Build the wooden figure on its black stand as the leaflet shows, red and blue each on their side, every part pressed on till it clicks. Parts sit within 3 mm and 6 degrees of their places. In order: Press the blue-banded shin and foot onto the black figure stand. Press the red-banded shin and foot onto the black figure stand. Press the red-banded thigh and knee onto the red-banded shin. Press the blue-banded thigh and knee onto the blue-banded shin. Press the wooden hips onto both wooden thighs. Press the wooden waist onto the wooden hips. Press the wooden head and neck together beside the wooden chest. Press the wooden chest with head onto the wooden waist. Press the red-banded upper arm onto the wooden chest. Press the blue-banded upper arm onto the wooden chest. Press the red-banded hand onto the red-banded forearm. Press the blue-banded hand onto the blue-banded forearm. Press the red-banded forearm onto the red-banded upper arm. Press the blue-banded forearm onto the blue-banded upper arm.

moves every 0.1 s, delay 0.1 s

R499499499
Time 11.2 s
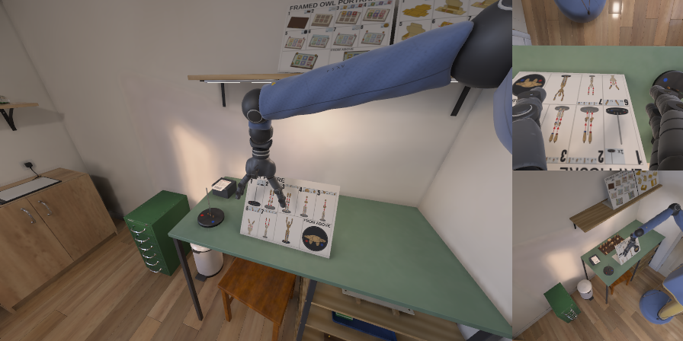C527 R505601387499600499407500537152t500408677i515590678m485590678e590486323 E521527

R499497500
R500493501
R503485504
R505476507
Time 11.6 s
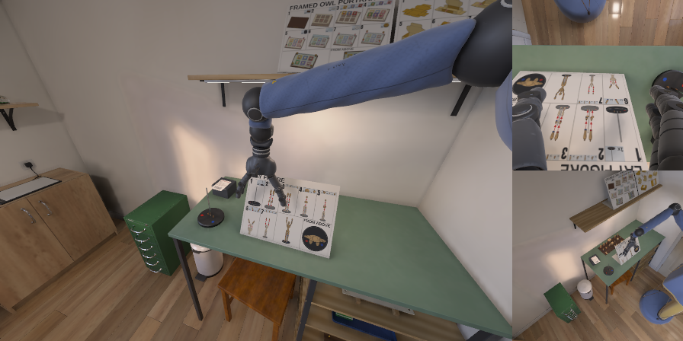C527 R506598388499600499407500537152t500408677i515590678m485590678e590485322 E521527

R509468511e491475486
R512462515501500499500e486467480
R517463522502500499500e489474484
R522469530503500499500e493487491
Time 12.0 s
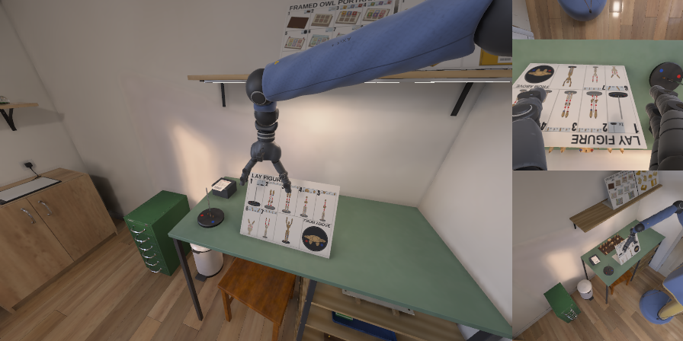C527 R510586393500600500407500537152t500408677i515590678m485590678e587476317 E521527

R529478537504500498500e494494497
R532486542506500497500e495499500
R531493542507500497500e496503503
R530497540507500497500e497506505
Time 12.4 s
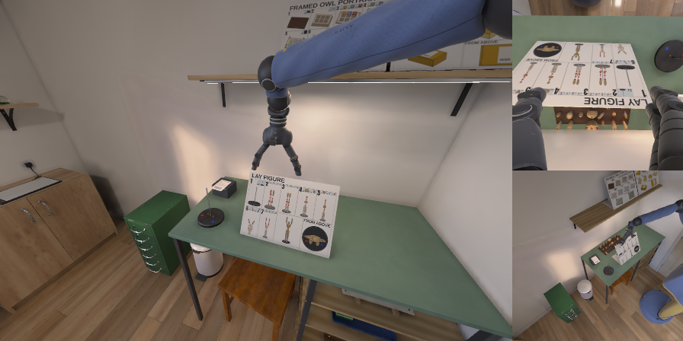C527 R525578412502600507407500537152t500408677i515590678m485590678e584472314 E521527

R526499536507500497500e498507507
R521500529506500498500e499507507
R515501521504500498500e500509507
R509500513503500498500e502511508
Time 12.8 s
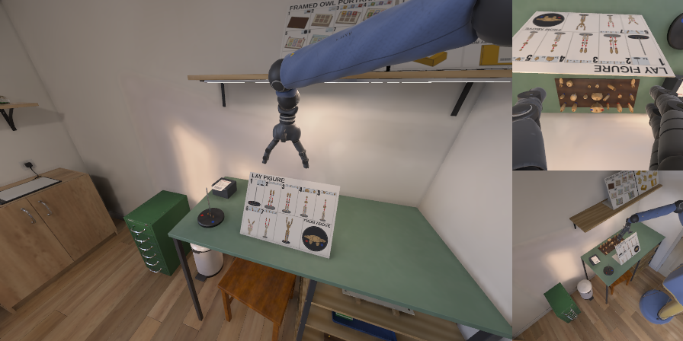C527 R535578425505599514407500537152t500408677i515590678m485590678e584474316 E521527

R504499506
hold
hold
hold
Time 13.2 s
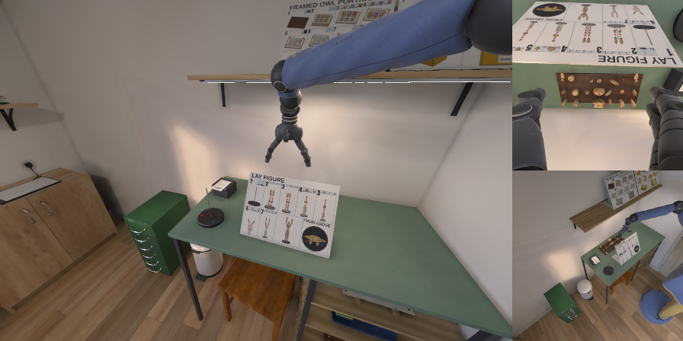C528 R537578426506599515407500537152t500408677i515590678m485590678e585476317 E521527

hold
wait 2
R497499499
hold
hold
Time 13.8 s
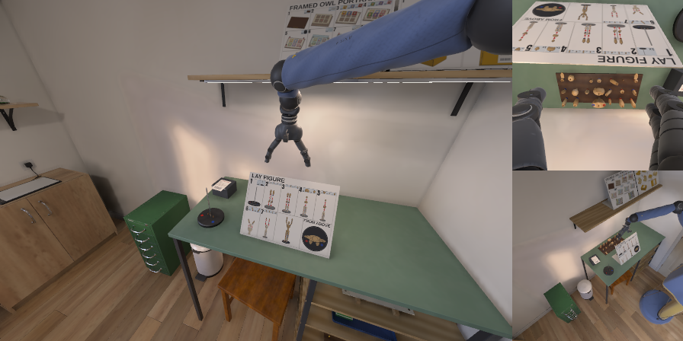C527 R536579426506599515407500537152t500408677i515590678m485590678e585476317 E521527

R497498498t500501500i500499500m500499500
R495499494t500509500i500491500m500491500
R492499488t500512500i500488500m500488500
R486499478t500511500i500489500m500489500
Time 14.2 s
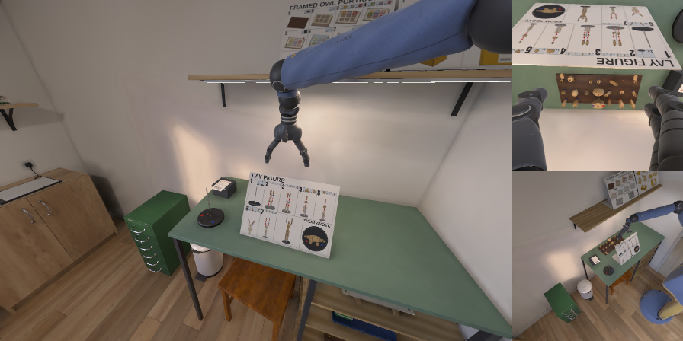C528 R535579424506599515407500537144t500416677i515582679m485582679e585475316 E521527

R481498469t500509499i500490499m500490499
R478499464t500507500i500489500m500489500e507494492
R478499465t500506500i500489500m500489500e506494493
R483499474t500506500i500489500m500489500e504497496
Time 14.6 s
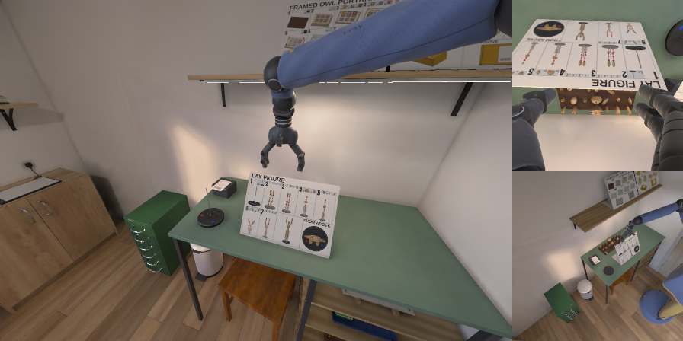C527 R527578411507598516407500537121t500426677i515569678m485569678e589472312 E521527

R489499484t500507500i500489500m500489500e502500499
R494500493t500507500i500489500m500489500e500502501
Rt500508500i500489500m500489500e500502502
R498499499t500508500i500488500m500488500
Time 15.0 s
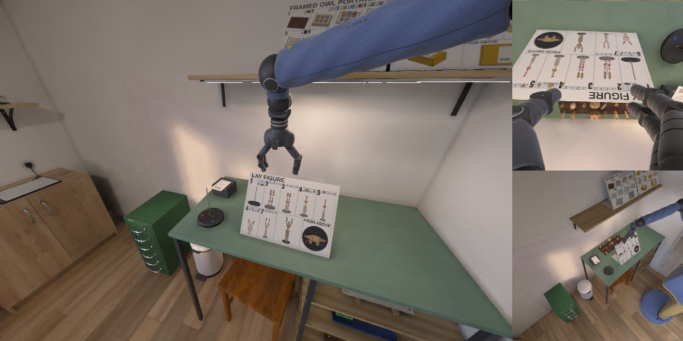C527 R524578407506599516407500537100t500434677i515556678m485556678e589471312 E521527

Rt500509500i500488500m500488500
Rt500509500i500488500m500488500
Rt500509500i500488500m500488500
Rt500509500i500488500m500488500
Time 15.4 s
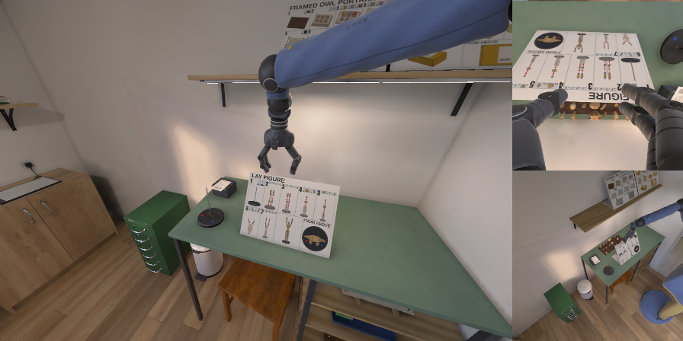C527 R524578407506599515407500537075t500445677i515542678m485542678e589471312 E521527

Rt500510500i500488500m500488500 B501502501
Rt500511500i500487500m500487500 B503506504
Rt500512500i500489500m500489500 B505512508
R497500501500500500500t500512500i500494500m500494500 B508518513
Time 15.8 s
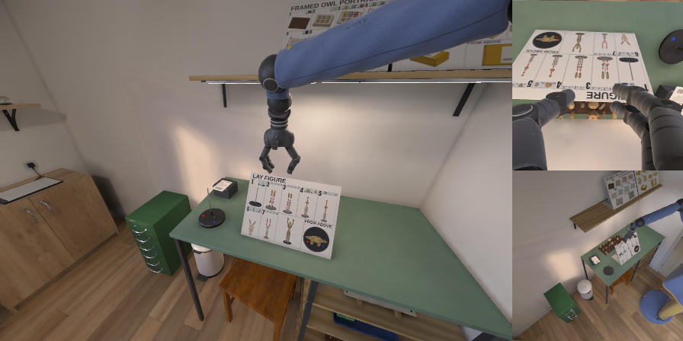C527 R524578407506599515407500537049t500457677i515528678m485528678e588471313 E521527

R496500501t500513500i500496500m500496500 B510524517
Rt500513500 B513530521
R498499499t500504499i500496499m500496499 B515536525
Rt500512496i500489497m500490497 B517541529
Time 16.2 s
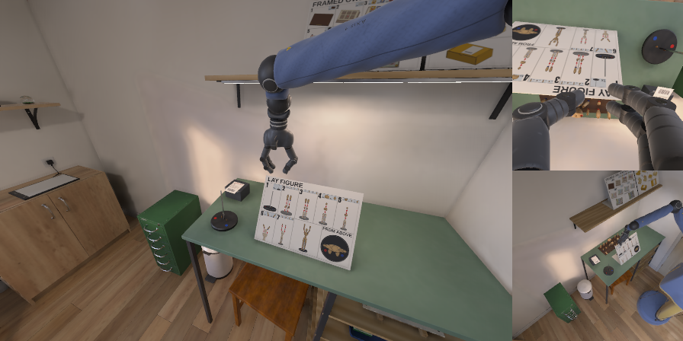C527 R523578407506599515407500537031t500471677i515524678m485524678e589471312 E521527

Rt500504499i500498499m500498499 B519546532
Rt500502501i500503501m500503501 B521551535
Rt500498502 B523555538
Ri500504501m500504501 B524559541
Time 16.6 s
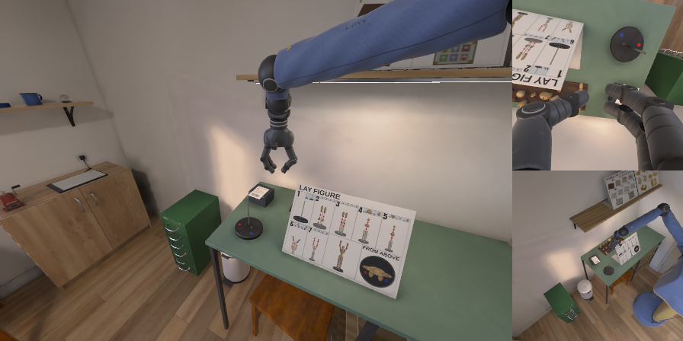C527 R523578407506599515407500537027t500474677i515523678m485523678e589471312 E521527

B525562543
B526565545
B527568547
B528569548
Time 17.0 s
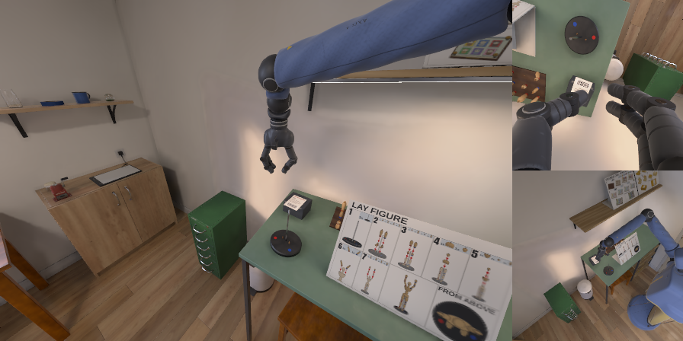C527 R523578407506599515407500537028t500474677i515524678m485524678e589471312 E521527

B528570549
B528571550
B528570549
B528570548
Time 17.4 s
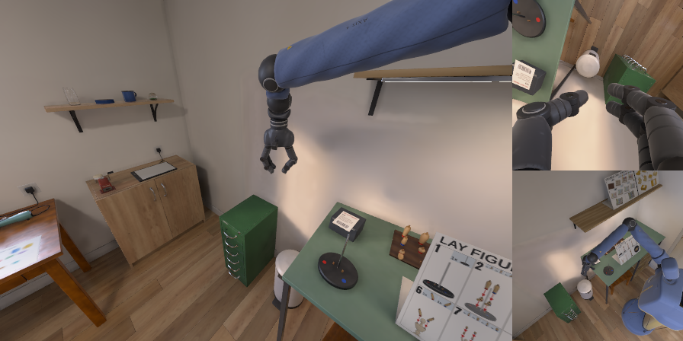C528 R524579406506599515407500537028t500474677i515524678m485525678e594471307 E521527

B527568547
B526566546
B526564545
B525562543
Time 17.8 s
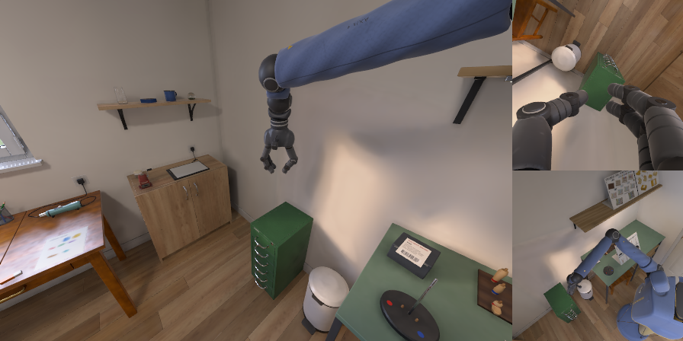C528 R524578406506599515407500537028t500474677i515524678m485525678e590471311 E521527

B523557540
B522554537
B521550535
B519545531
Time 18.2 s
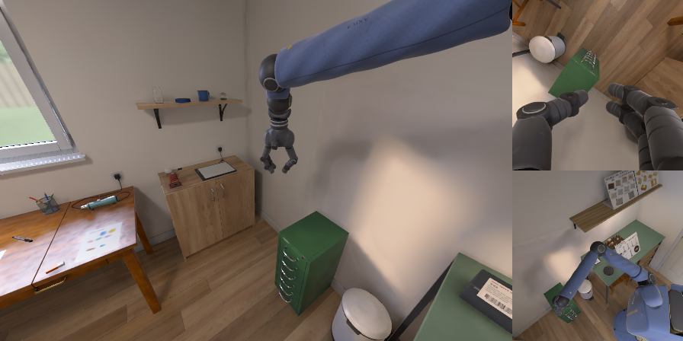C528 R524578406506599515407500537028t500474677i515524678m485525678e590471311 E521527

B516540528
B514534524
B512529520
B510523516
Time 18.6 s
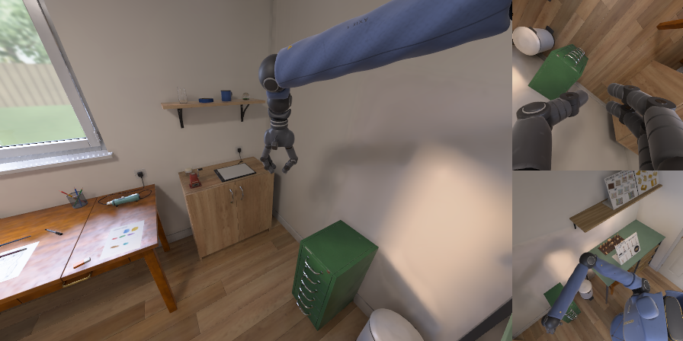C528 R524578406506599515407500537028t500474677i515524678m485525678e590471311 E521527

B507517512
B505510507
hold
hold
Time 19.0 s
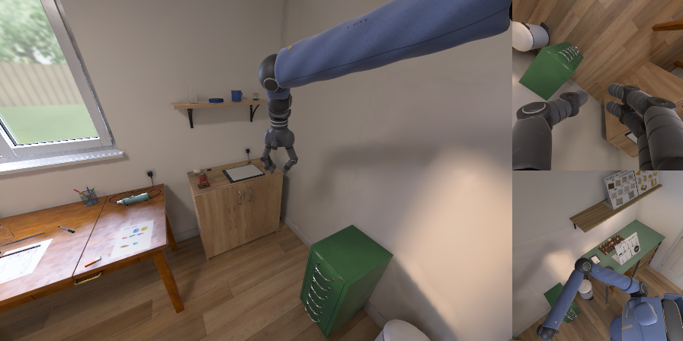C528 R524578406506599515407500537028t500474677i515524678m485525678e591471311 E521527

hold
hold
hold
hold
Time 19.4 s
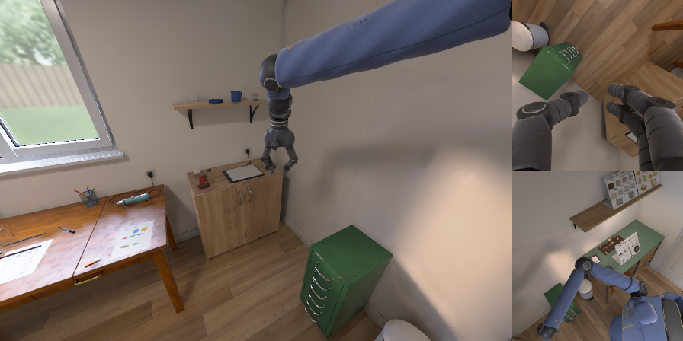C527 R524578407506599515407500537028t500474677i515524678m485525678e590471312 E521527

E494500
E476501
E449503
E417505
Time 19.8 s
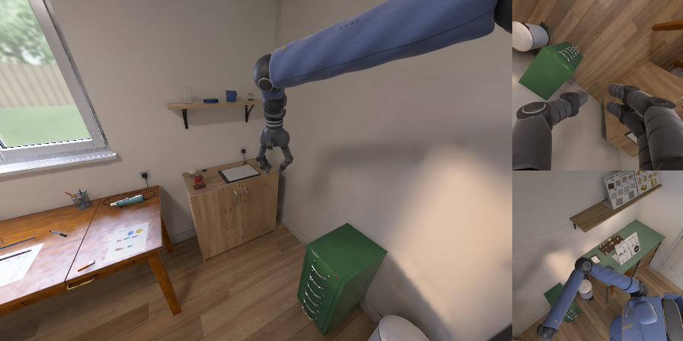C528 R510578408505599516405500530028t500474677i515524678m485525678e583471319 E517527

E388506
E363507
E345508
E334509
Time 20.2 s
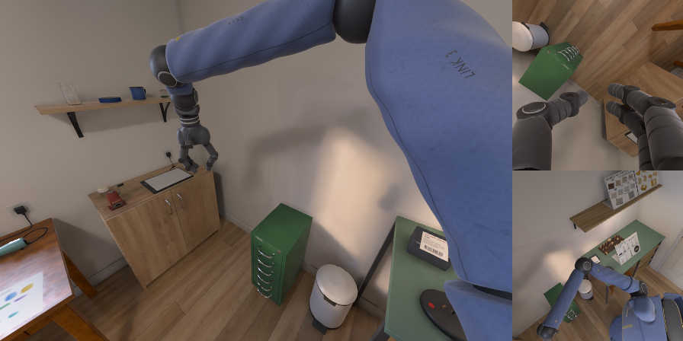C529 R433578397498599516401500487028t500474677i515524678m485525678e537470346 E492529

E333509
E341509
E356508
E379507
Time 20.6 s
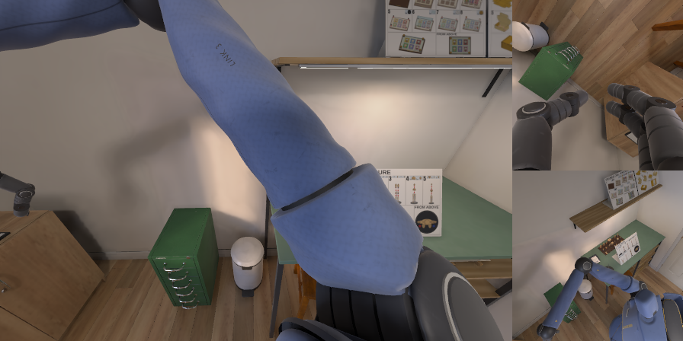C531 R334577304487599510438500422028t500474677i515524678m485525678e443470340 E448531

E408505
E441503
hold
hold
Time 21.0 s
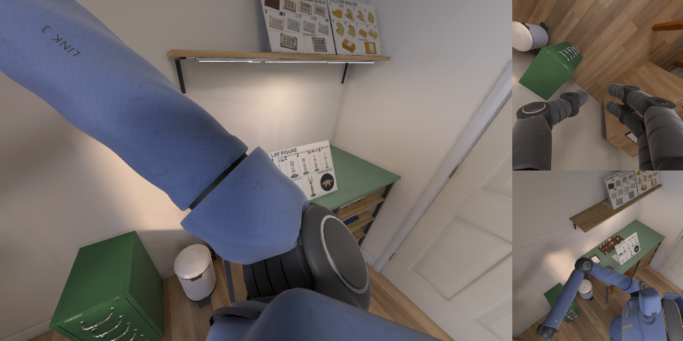C532 R318577248485599506466500406028t500474677i515524678m485525678e411469317 E429532

hold
hold
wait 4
R503500498499499499500
R506501497497499497500
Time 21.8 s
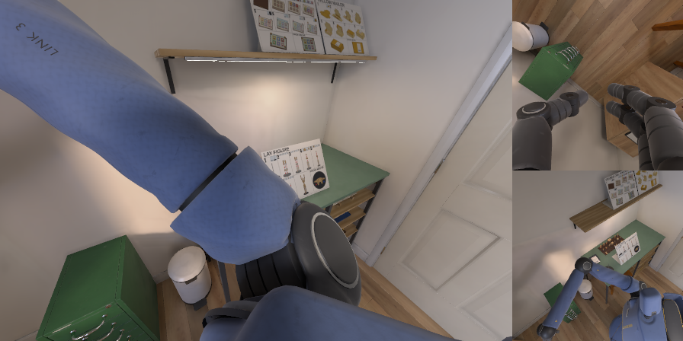C532 R318577246485599505467500405028t500474677i515524678m485525678e409469317 E428532

R509501496495498495500
R512502495493497494500
R515502494492496493500
R518501493490495491500e493521526
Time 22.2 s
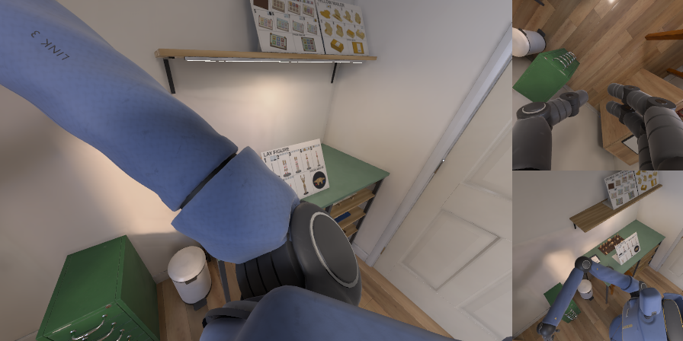C532 R322578244491600497471494405028t500474677i515524678m485525678e409473323 E428532

R520499493488495490500e493525531
R522499494486494489500e494527534
R524495496484493488500e496528536
R525492497483492488500e497531538
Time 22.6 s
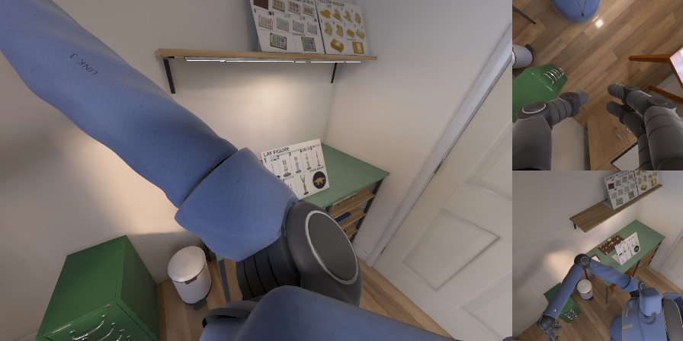C532 R330578241504598481476483404028t500474677i515524678m485525678e408480333 E428532

R526489499482492488500e498534540
R527485502480491488500e500537542
R526482506479491489500e502539542
R525479510479491490500e504540541
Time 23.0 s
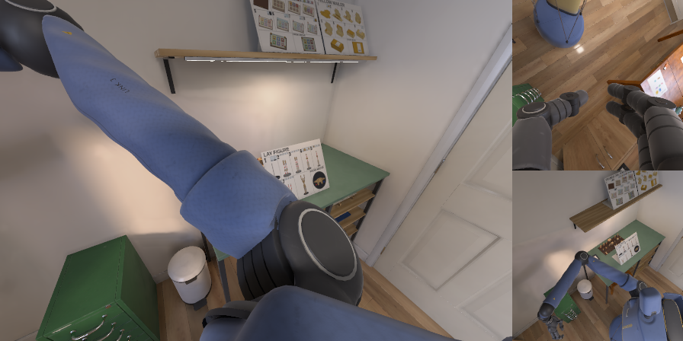C532 R341573241522588459483462409028t500474677i515524678m485525678e408493350 E428532

R524477514479491490500e507540540
R523476517479491491500e509539538
R522475521478492492500e511539537
R521474524479492493500e513537536
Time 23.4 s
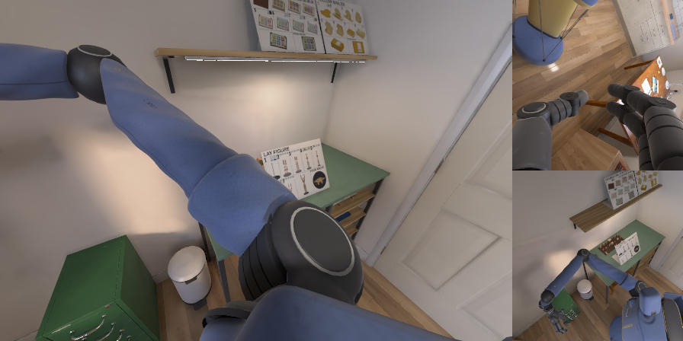C533 R352562247539567437488435425028t500474677i515524678m485525678e413512371 E428532

R520475527480493494500e515536534
R519477528481494495500e516533530
R517479529482494496500e516530527
R516480528484495497500
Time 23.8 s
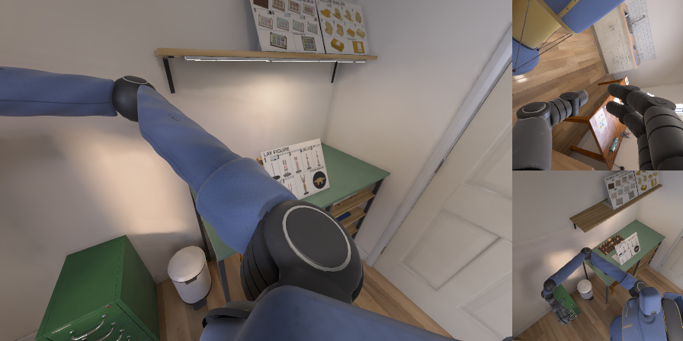C533 R360552259549544425489418444028t500474677i515524678m485525678e421526384 E428532

R514483526485495498500
R513485523487496498500
R511488520489497498500
R509490516492498499500
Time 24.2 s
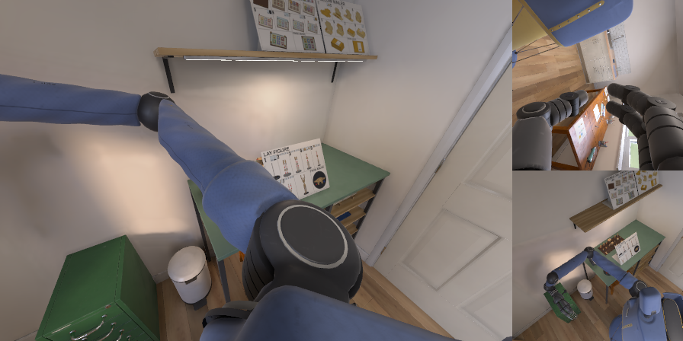C533 R366544270554528421490408461028t500474677i515524678m485525678e427536392 E428532

R507492512494498499500
R505495507496498499500
R503497502
hold
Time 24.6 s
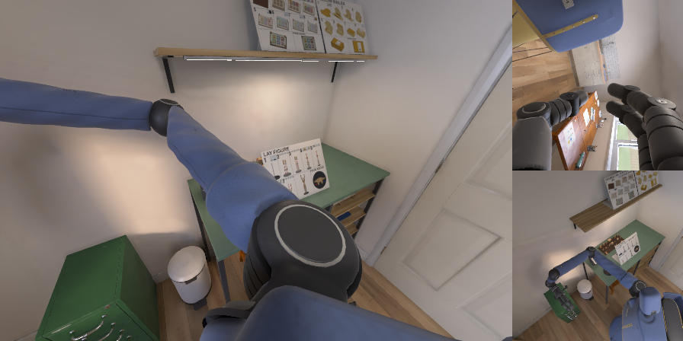C533 R368542275556521420490406469028t500474677i515524678m485525678e429538394 E428532

hold
hold
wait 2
R502499497
hold
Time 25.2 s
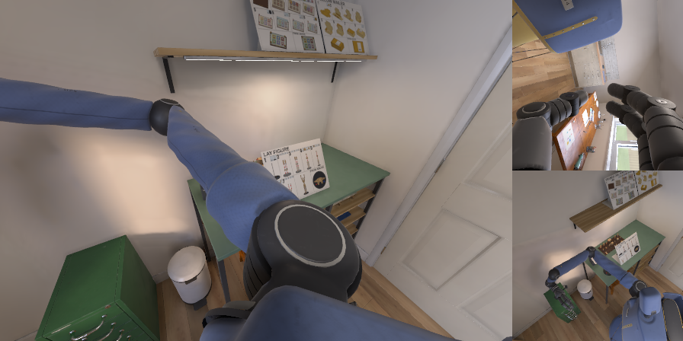C533 R368542275556521420490406469028t500474677i515524678m485525678e429538394 E428532

hold
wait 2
R501499499
R501499500499501501500
R500500502
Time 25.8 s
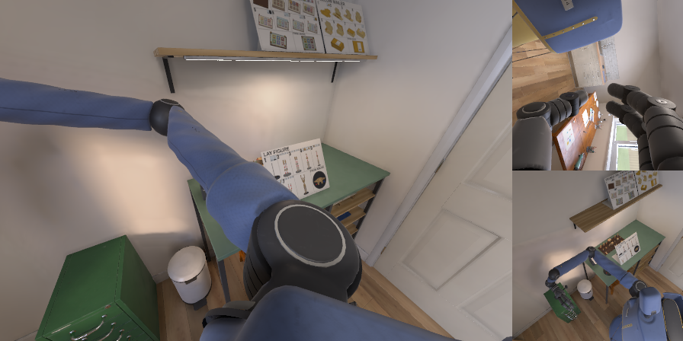C533 R368542275556521420490405469028t500474677i515524678m485525678e430539395 E428532

R500502504499501502500
R499502506499502502500
R500503507499503503500
R499503510498503503500
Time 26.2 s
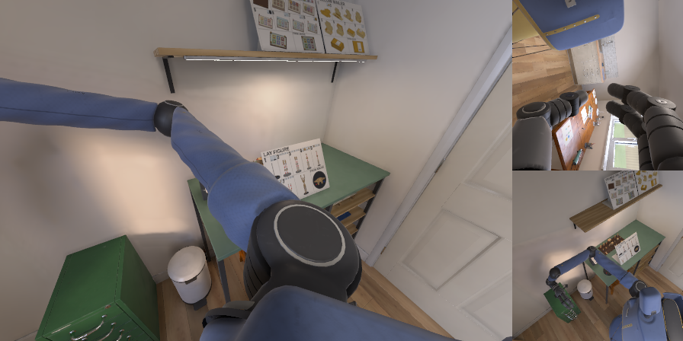C533 R368543278553521418492405471028t500474677i515524678m485525678e433540397 E428532

R499504512498503504500
R498506514498503504500e510502509
R499506515498504504500e513505510
R498507517497504505500e515506513
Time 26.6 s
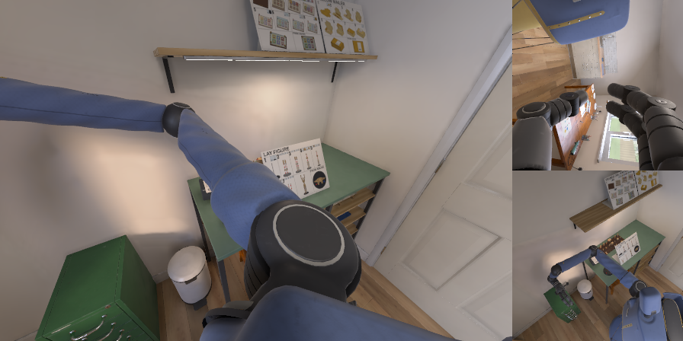C533 R367546285548521415496403474028t500474677i515524678m485525678e438543401 E428532

R499507519497505506500
R499508521498505506500
R499509523498506506500
R499509524498506507500
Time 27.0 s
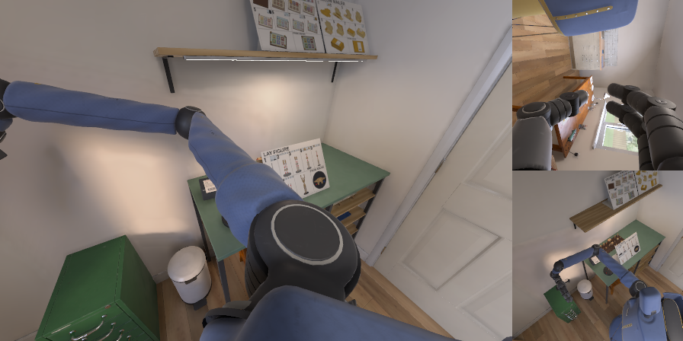C533 R365550294539521410503402478028t500474677i515524678m485525678e446547406 E428532

R500511525498506507500
R500510527498507507500
R501512529498507508500
R502512530498507508500e529509513
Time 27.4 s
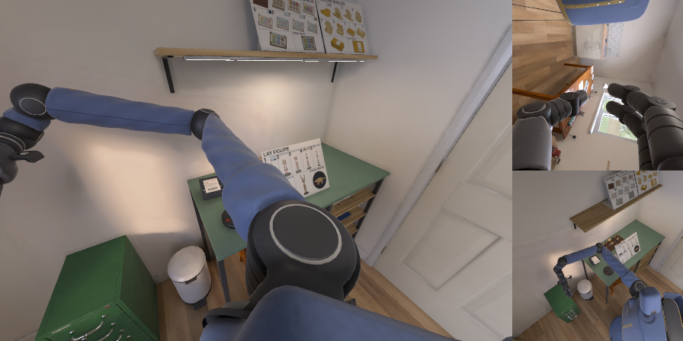C533 R365555306528522407512403481028t500474677i515524678m485525678e458550412 E428532

R502513531499508508500e531509514
R502514533499508509500e533508513
R504514535500508509500e534506512
R505514535500508509500e535506512
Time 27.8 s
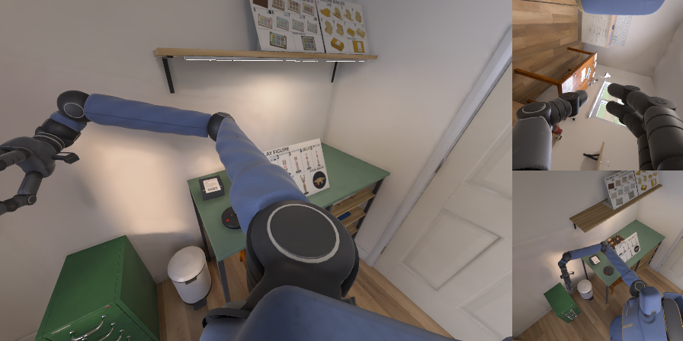C533 R365561321514523404522404480028t500474677i515524678m485525678e472555417 E428532

R506514536501509510500e538507511
R508515538501509510500
R509515539502509510500
R511515540503509509500
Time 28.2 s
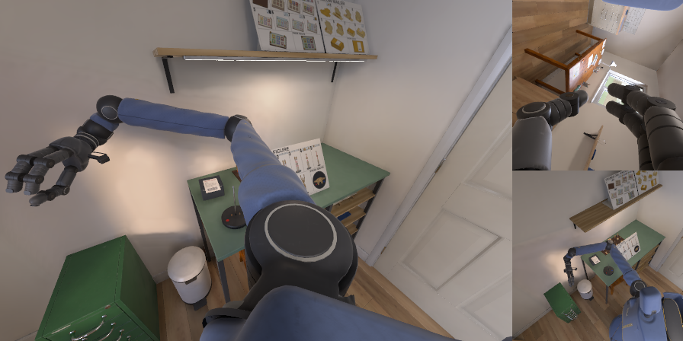C533 R368568337498525403532409476028t500474677i515524678m485525678e488558421 E428532

R512515540503509509500
R514515540504509510500
R515515541504510510500
R517515542505510509500
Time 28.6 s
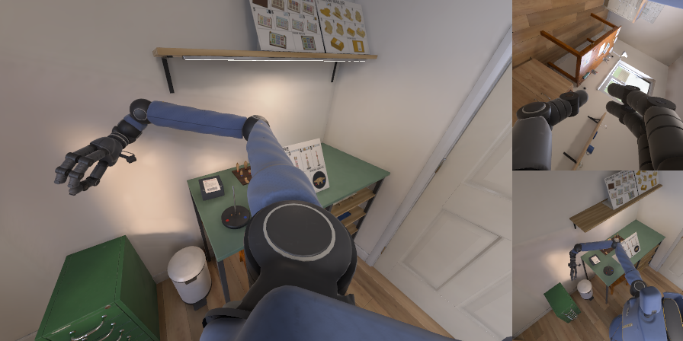C533 R373575355481529406541415466028t500474677i515524678m485525678e507559423 E428532

R518515542506510509500
R519513542507509509500
R521513542507509509500
R523513542507509508500
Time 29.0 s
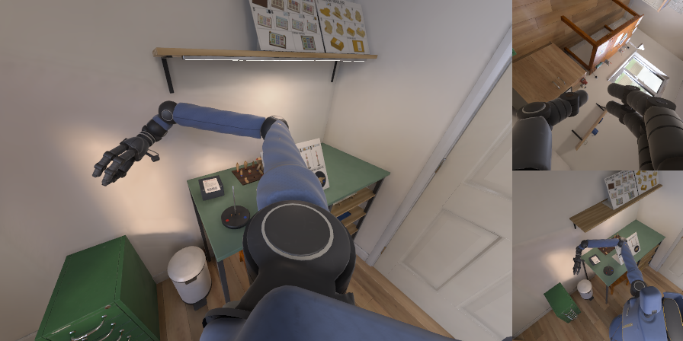C533 R381582373465533412546425453028t500474677i515524678m485525678e526559422 E428532

R525512540508509508500
R527510540509509507500
R528510540509509507500
R528509539510508506500
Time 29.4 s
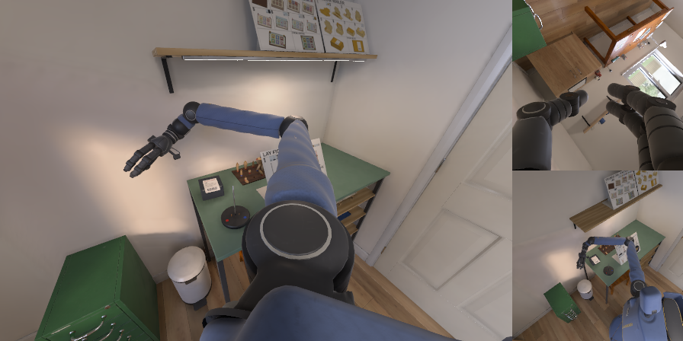C533 R391587391450539422546436439028t500474677i515524678m485525678e545557419 E428532

R529508539510508506500
R530506537510508506500
R532505536511507505500
R533504535511507504500e536487486
